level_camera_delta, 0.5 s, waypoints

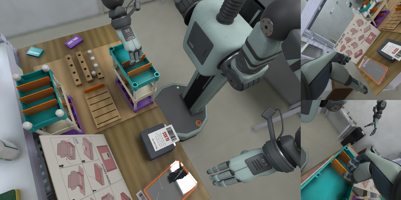R -20 496 418, 3 100 -2, 53 -3 -85, 15, tips 12 25 104, 18 54 106, 3 53 105, -10 54 102. L 239 458 38, 0 100 0, 91 0 41, 81, tips 13 10 103, 18 -89 104, 3 -89 105, -11 -90 102. Base. Camera 1576, 7 90 44, 100 -8 0

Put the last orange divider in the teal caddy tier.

R441487497501503501501t500501500i500500500m500501500r500500500 L500500500500500500500
